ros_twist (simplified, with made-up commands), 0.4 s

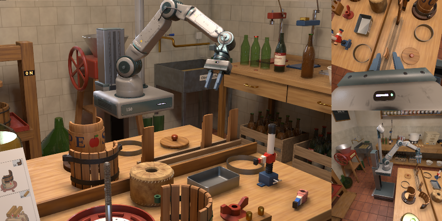R 638 79 294, 21 -54 -81, -93 -36 0, 33. Base. Camera 1958 -1068 681, -79 55 -27, 57 82 0

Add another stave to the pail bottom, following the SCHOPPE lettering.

twist: {linear: {x: 0.045, y: 0.236, z: -0.103}, angular: {x: -0.01, y: 0.00, z: -0.62}}
gripper: {position: 0.033}
cmd_vel: {linear: {x: 0.000, y: 0.000}, angular: {z: 0.000}}
